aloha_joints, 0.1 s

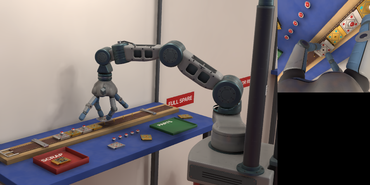R joints 66 -78 52 51 0 76 29, 633 -48 67, 0 0 -100, 96 -29 0, 25, tips 0 -23 155, 125 0 136, 0 21 155, -126 0 136. Torso joints 555. Base. Camera -378 1567 703, 45 -85 -27, -88 -47 2
[1.160, -1.361, 0.909, 0.898, -0.007, 1.331, 0.507, 0.16, 0.000, -0.023, 0.155, 0.125, 0.000, 0.136, 0.000, 0.021, 0.155, -0.126, 0.000, 0.136, 0.555, 0.000, 0.000, 0.000]

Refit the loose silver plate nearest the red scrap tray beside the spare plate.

[1.156, -1.357, 0.914, 0.897, -0.007, 1.326, 0.506, 0.06, 0.000, -0.006, 0.146, 0.126, 0.000, 0.136, 0.000, -0.007, 0.137, -0.127, 0.000, 0.136, 0.555, 0.000, 0.000, 0.000]
